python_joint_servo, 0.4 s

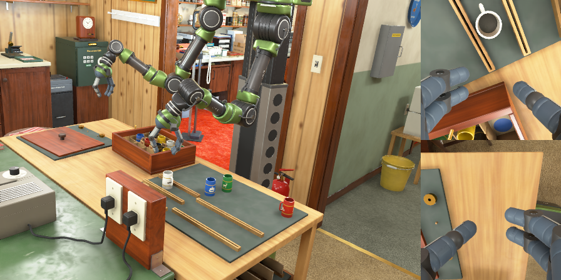R joints 30 19 104 27 -93 143, 555 -434 168, 0 0 -100, -96 -27 0, 30, tips 0 -24 146, 12 23 147, -12 23 147. L joints 13 16 103 23 -83 152, 602 287 134, 3 -5 -100, 93 -35 4, 46, tips 0 32 146, 12 -31 147, -12 -31 147. Torso joints 693. Base. Camera 1301 1477 675, -57 -75 -34, -81 58 9
right.servo_j([0.520, 0.336, 1.823, 0.478, -1.617, 2.503])
right.gripper.move(0.030)
right.move_thumb(0.000, -0.024, 0.146)
right.move_index(0.012, 0.023, 0.147)
right.move_middle(-0.012, 0.023, 0.147)
left.servo_j([0.223, 0.279, 1.790, 0.410, -1.440, 2.646])
left.gripper.move(0.046)
left.move_thumb(0.000, 0.032, 0.146)
left.move_index(0.012, -0.031, 0.147)
left.move_middle(-0.012, -0.031, 0.147)
torso.move(0.693)
base.move(0.000, 0.000, 0.000)

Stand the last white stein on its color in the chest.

left.servo_j([0.265, 0.328, 1.679, 0.253, -1.354, 2.785])
